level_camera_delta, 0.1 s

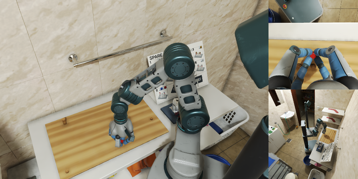R -47 855 579, 0 100 0, -97 0 26, 15, tips 0 -17 157, 17 0 157, 0 17 157, -17 0 157. Base. Camera 916, 1 67 74, 100 -2 0

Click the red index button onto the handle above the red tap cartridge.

R500495500500500500486t500505497i491500495m500490495r509500495 B500500500
